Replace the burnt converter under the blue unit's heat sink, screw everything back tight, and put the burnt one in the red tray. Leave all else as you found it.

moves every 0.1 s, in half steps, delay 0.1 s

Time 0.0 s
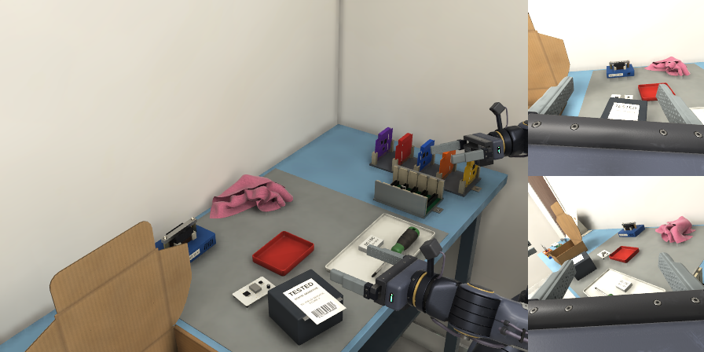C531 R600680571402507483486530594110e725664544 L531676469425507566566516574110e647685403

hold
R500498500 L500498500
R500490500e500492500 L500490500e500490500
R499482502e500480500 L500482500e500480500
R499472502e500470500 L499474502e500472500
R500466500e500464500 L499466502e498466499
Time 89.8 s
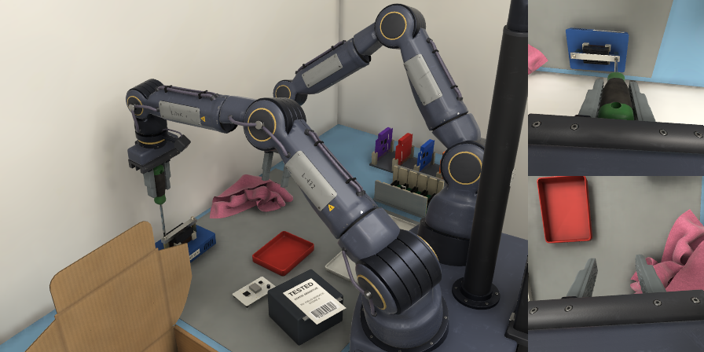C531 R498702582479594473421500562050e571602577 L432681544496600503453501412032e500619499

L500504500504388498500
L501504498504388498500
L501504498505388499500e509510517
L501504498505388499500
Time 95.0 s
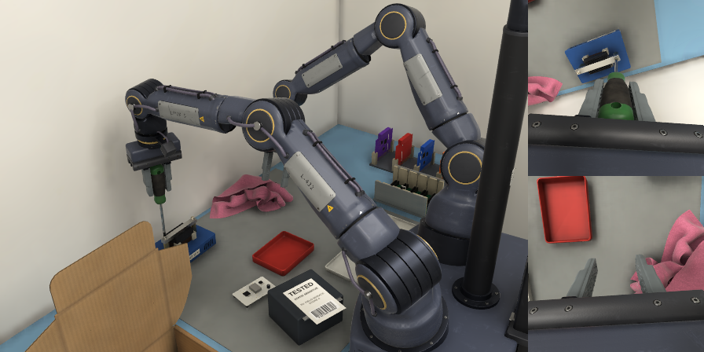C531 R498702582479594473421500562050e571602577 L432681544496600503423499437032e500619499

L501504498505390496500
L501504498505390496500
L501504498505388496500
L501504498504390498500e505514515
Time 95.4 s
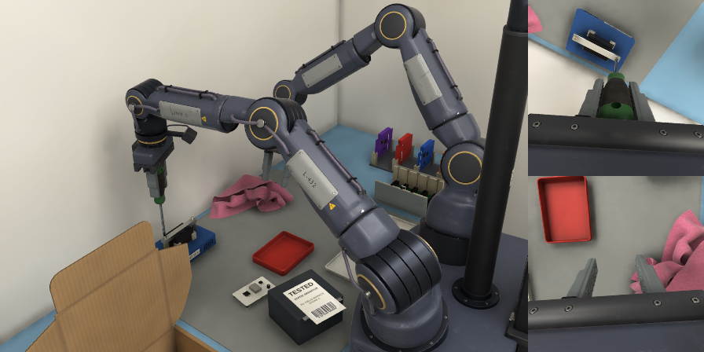C531 R498702582479594473421500562050e571602577 L432681544496600504491503400032e501620500

L501504498504390498500
L501504498505390496500
L501504498505388496500
L501504498505388496500
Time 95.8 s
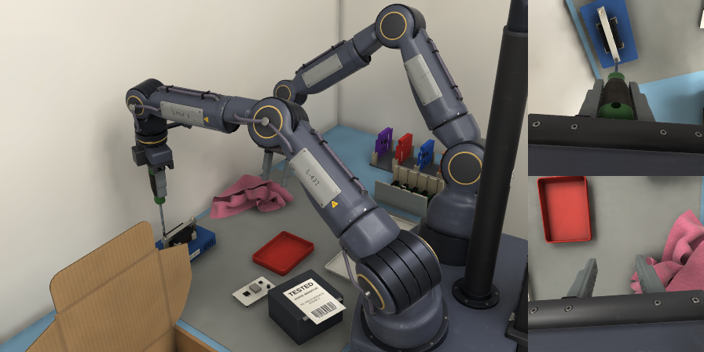C531 R498702582479594473421500562050e571602577 L431681544496600503566505425032e502621502

L501504498504390498500e505514515
L501502498504390498500
L501502498504398498500
L501502498503434499500
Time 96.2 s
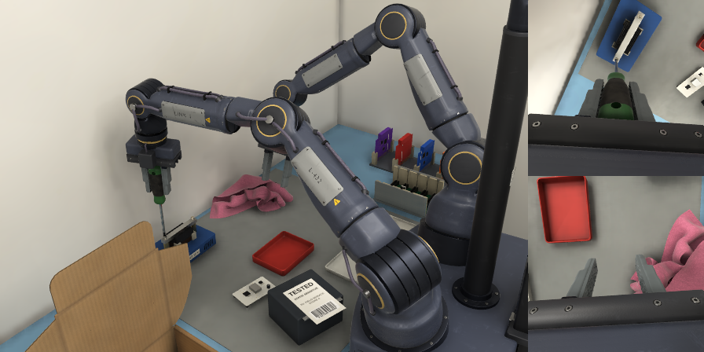C531 R498702582479594473421500562050e571602577 L431681544496600503600504492032e503623504

L501502498502474501500
L501502498500494500500
hold
hold
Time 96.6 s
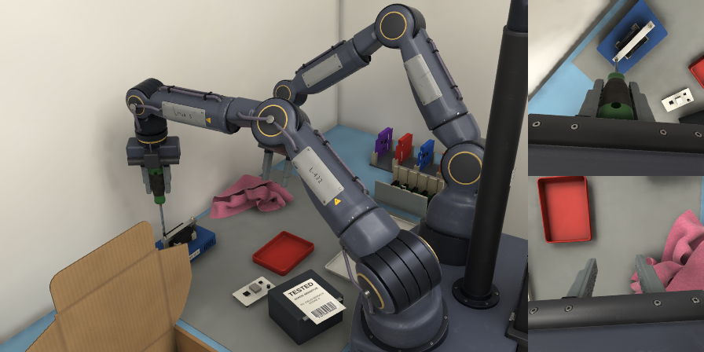C531 R498702582479594473421500562050e571602577 L431681544496600503600504503032e503623504

L502488497
R498498496 L501472494502498501500
R481498489 L495460476504500505500
R461500480 L488460452508500509500
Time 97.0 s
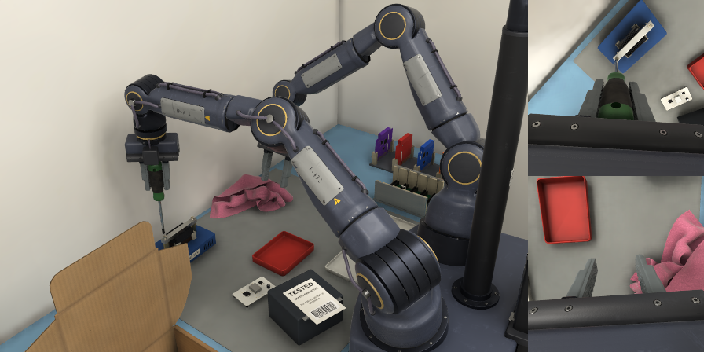C531 R496702581479594473421500562050e570602577 L431676542495600504600505503032e504620503

R434500467 L482466430511500513500e534442478
R411502458499500502500 L479472416513500517500e535440472
R401502455 L476474413513500517500
R401502455499500502500 L476476417514500515500
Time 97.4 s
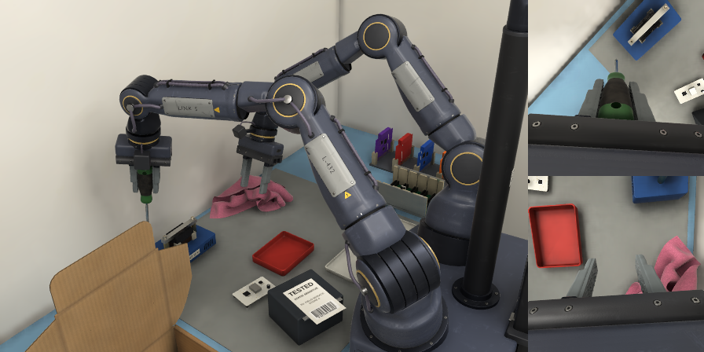C531 R479703574479594472421500562050e558608574 L426670526484598513599516504032e511607496

R401500455 L482480434511500513500
R401502455499500502500 L490486453507500508500
R403502456498500503500 L497492477
R403504456
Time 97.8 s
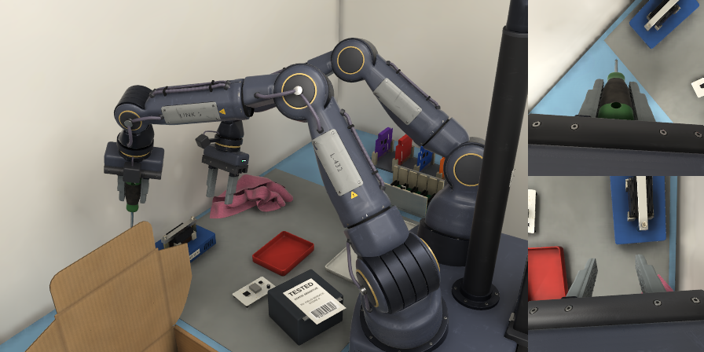C531 R458704564478593471421501562050e542620567 L423667516478596519597522505032e513601490

R407508458
R417516464499502502500
R445530475
R478536490
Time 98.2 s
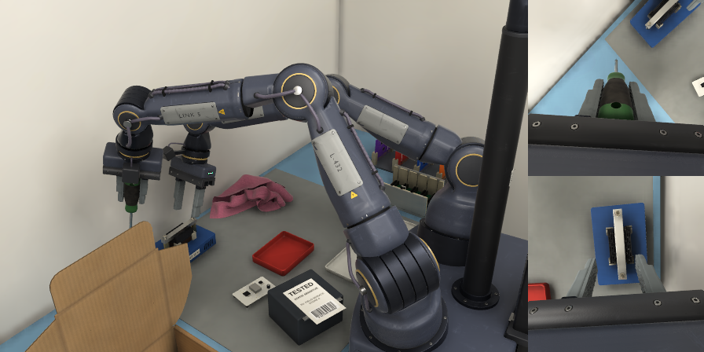C531 R440708556478593471422501562050e529637559 L423667516478596519598522505032e513601490

R495522497
R500506500
R502500501
hold
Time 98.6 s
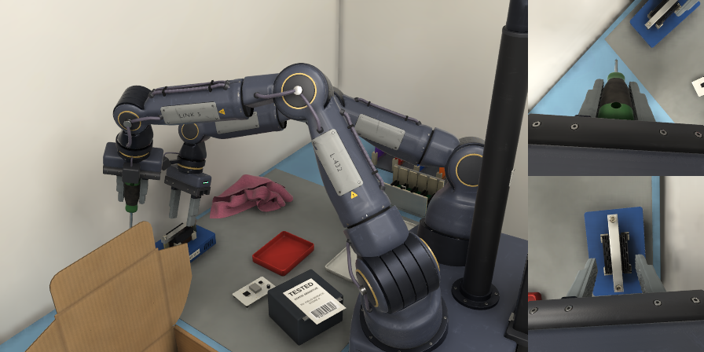C531 R439711556477593471422500562050e528639558 L423667516478596519598522505032e513601490

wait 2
R504498500
L503496502
R504498500
R504498500
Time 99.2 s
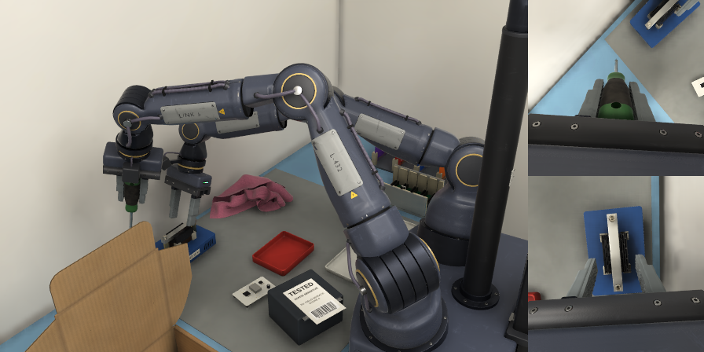C531 R440711556477593471422500562050e529639559 L423667516478596519598522505032e513601490

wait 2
R503500499
R502504497
R500508496
R500508496
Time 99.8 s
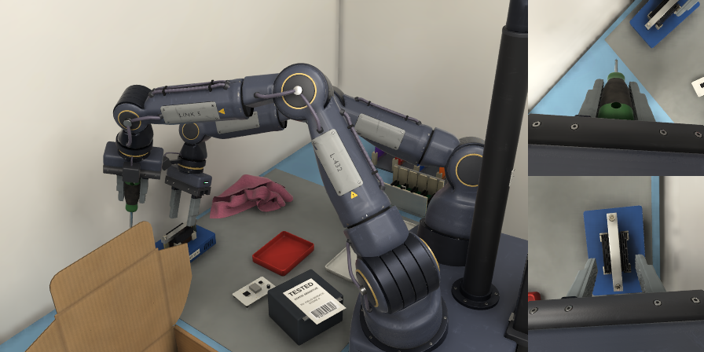C531 R440712556477593471422500562050e528640558 L423667516478596519598522505032e513601490

R500508496
R500508496 L503498499
R500508496
R500508496
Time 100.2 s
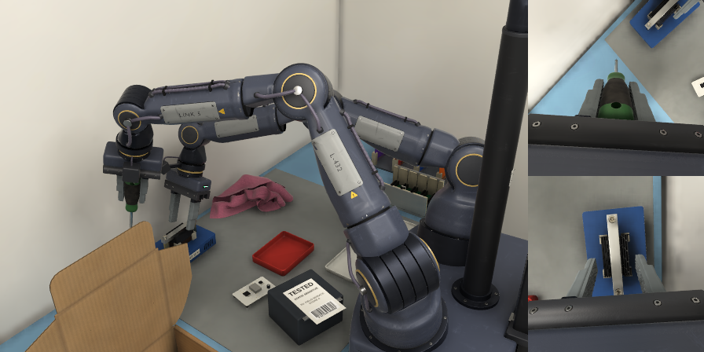C531 R439714555477593471422500562050e528641558 L423667516478596519598522505032e513601490

R500508496
R500508496
R499508497
R499508497
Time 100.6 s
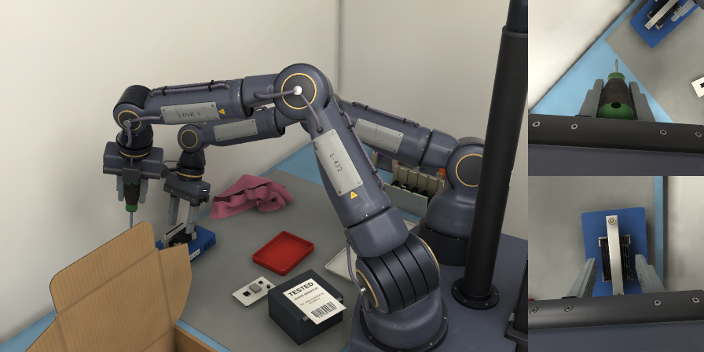C531 R438716555477593471422500562050e527643557 L423667516478596519598522505032e513601490

R502508497
R502508497
R500508496
R500508496
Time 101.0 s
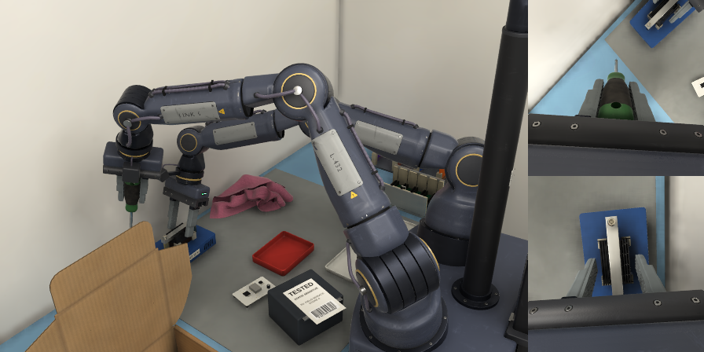C531 R438718554477593471422500562050e526645557 L423667516478596519598522505032e513601490

R502504497
hold
hold
R503498499499500502460
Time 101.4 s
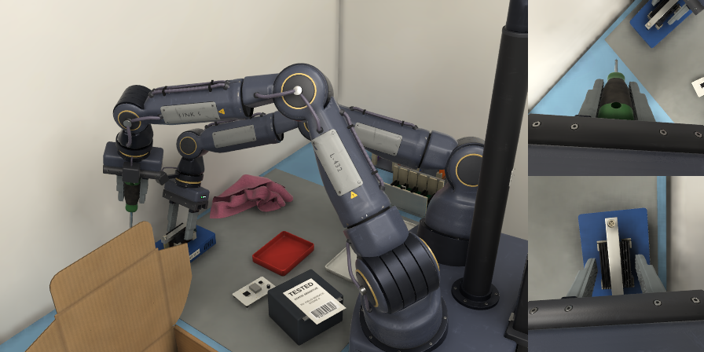C531 R438719554477593471422500562050e526645557 L423667516478596519598522505032e513601490

R503498499499500502460
R504498500500500500460
R504498500500500500460
R503498499500500500490
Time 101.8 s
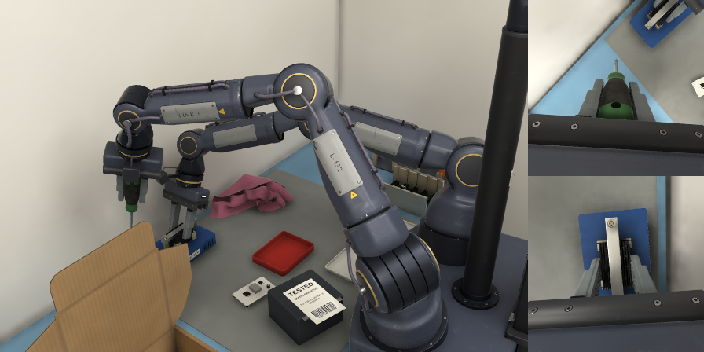C531 R438720554477593470422500562036e526645557 L423667516478596519598522505032e513601490

R503498499500500500490
R503498499502500501490
hold
hold
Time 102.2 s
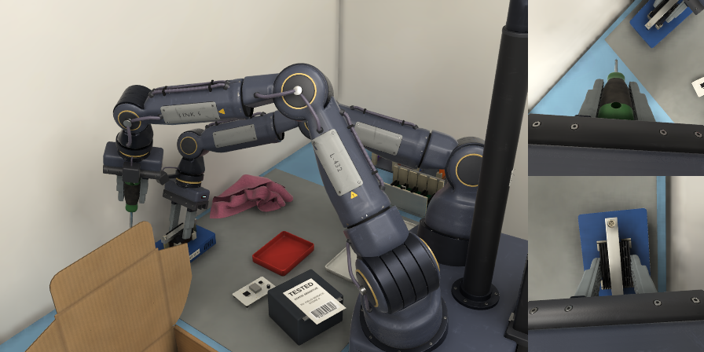C531 R437719554476593471422500562036e526645557 L423667516478596519598522505032e513601490

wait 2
R503496499
R503492499
R503488499
R503486499
R504488500
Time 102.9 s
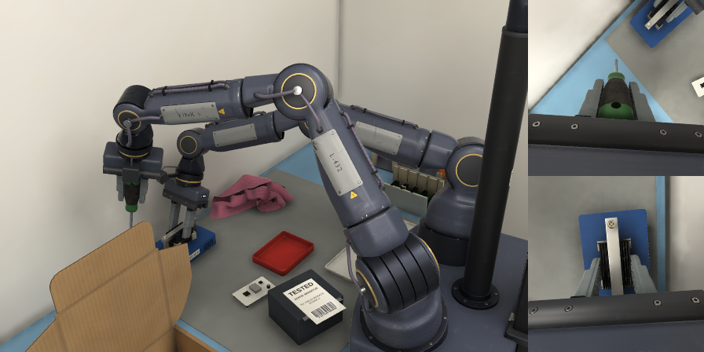C531 R437718554477593471422500562036e527644557 L423667516478596519598522505032e513601490

hold
hold
R503498499
hold
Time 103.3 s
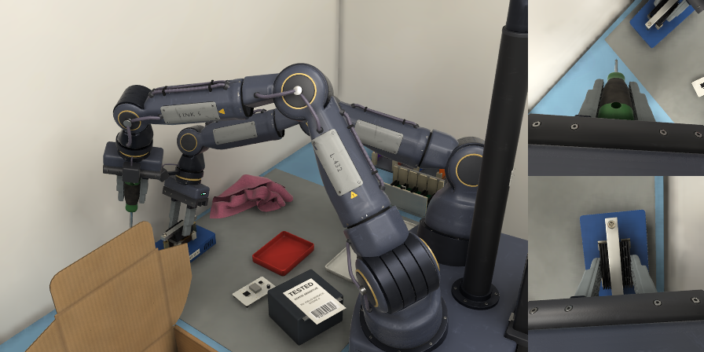C531 R438717554476593471422499562036e527644557 L423667516478596519598522505032e513601490

hold
hold
R507494495
R516490488
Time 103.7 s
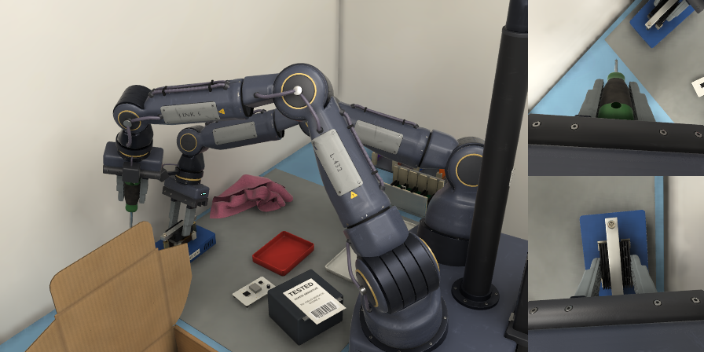C531 R438717553477593471422500562036e527643557 L423667516478596519598522505032e513601490

R532490477
R545494466
R552498461
R552500461
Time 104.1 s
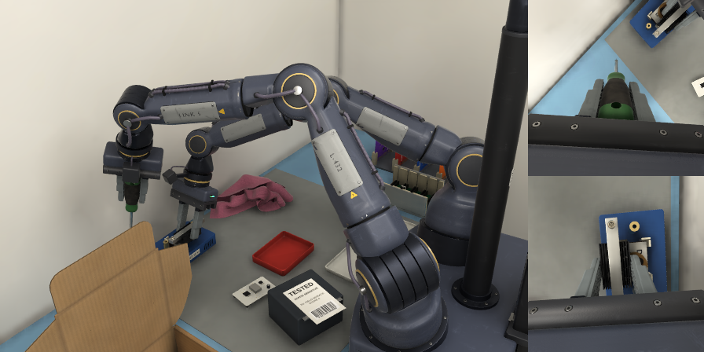C531 R446716547476593471422499562036e532630557 L423667516478596519598522505032e513601490

R551514463
R544530468
R533546475
R521548484
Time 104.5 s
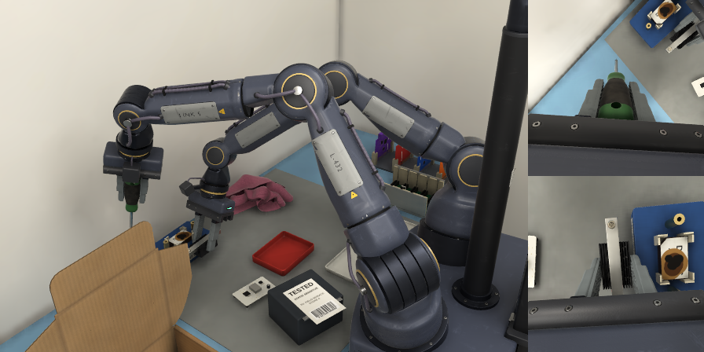C531 R454722540476593471422499562036e534625557 L423667516478596519598522505032e513601490

R514542492e491524511
R509528496
R505520499
R503514499
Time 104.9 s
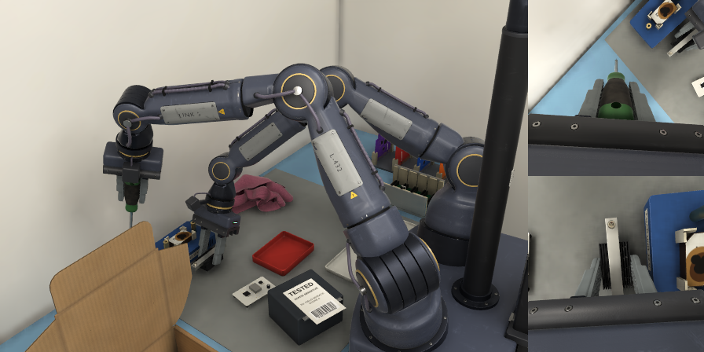C531 R456730539476593471422500562036e533628558 L423667516478596519598522505032e513601490

R501508498
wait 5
R502500501
hold
hold
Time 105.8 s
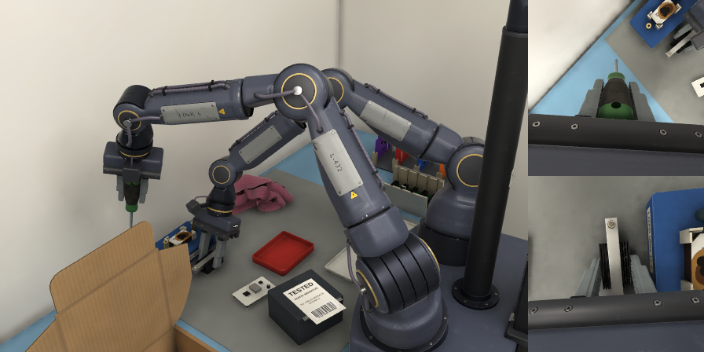C531 R456731539476593471422500562036e533629559 L423667516478596519598522505032e513601490

R502500501500500500511
hold
hold
hold
hold
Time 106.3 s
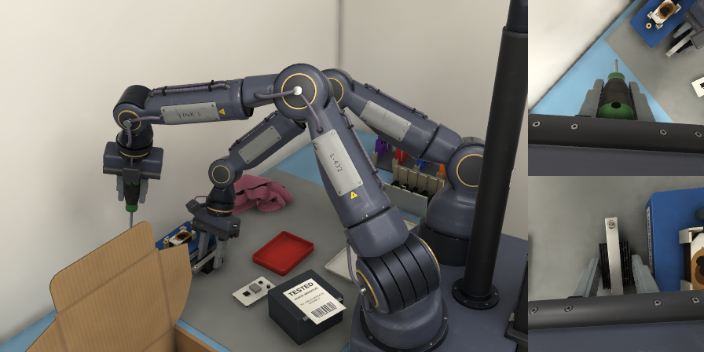C531 R456731539477593471422500562047e533630559 L423667516478596519598522505032e513601490

hold
R504490500
R509474505
R510454510
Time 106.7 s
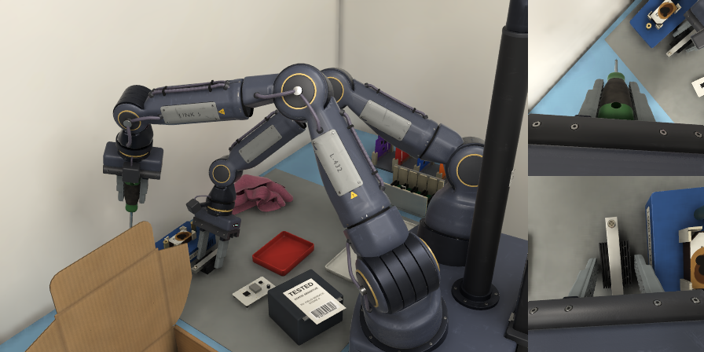C531 R457729540477593471422500562047e534628559 L423667516478596519598522505032e513601490

R511432513
R503422515
R484426521501500498500
R462444531502500497500
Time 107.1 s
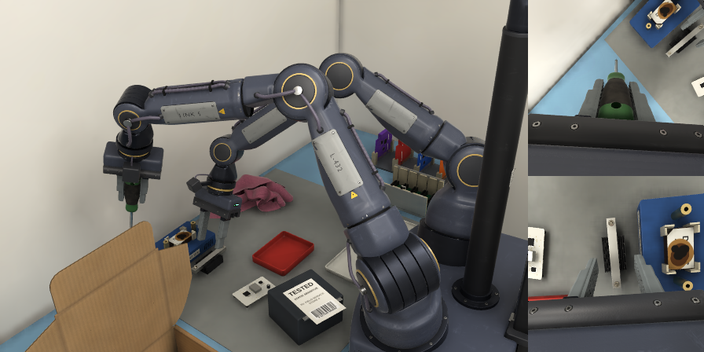C531 R456715543477593471422500562047e538621559 L423667516478596519597522505032e513601490

R442466545504500498500
R433486552504500498500
R437500549504498498500
R453512538
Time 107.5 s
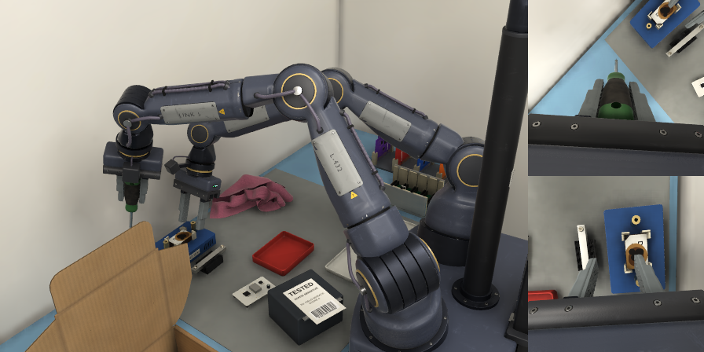C531 R443711553480594473421501562047e530634557 L423667516478596519597522505032e513601490

R477524519
R494524506
R500512500
hold
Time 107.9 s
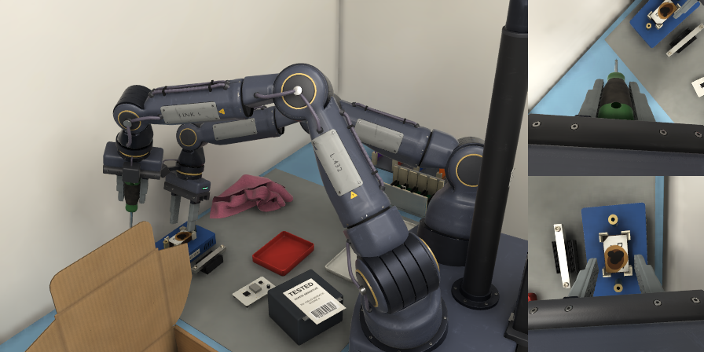C531 R439715556480594473421500561047e527643557 L423667516478596519598522505032e513601490

R502496501500502500500
hold
R503498499
hold
R504500498
R502504497
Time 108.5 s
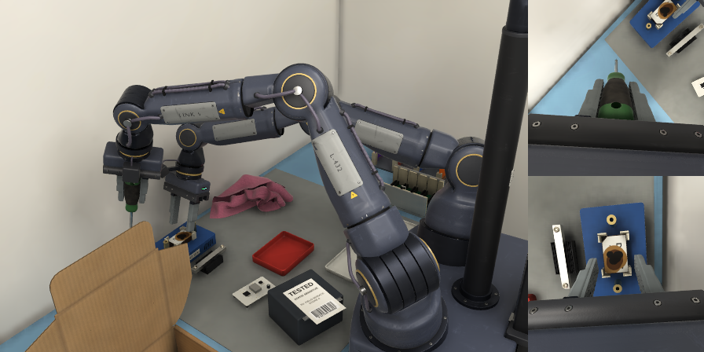C531 R439715556479594473422500562047e527643557 L423667516478596519598522505032e513601490

R500506496
R500508496
R502508497
R502508497
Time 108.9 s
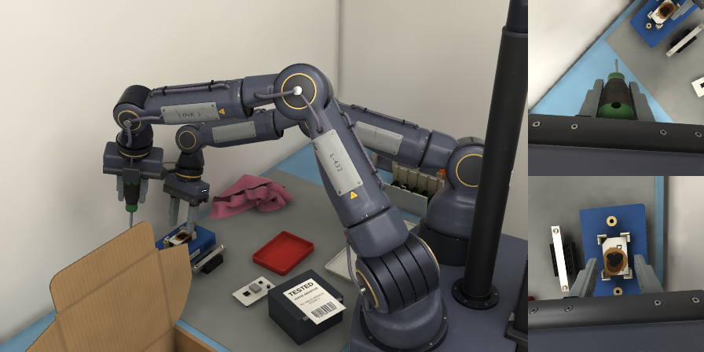C531 R439717555480594473422500562047e526644556 L423667516478596519598522505032e513601490

R501508498
R501508498
R502508497
R502508497
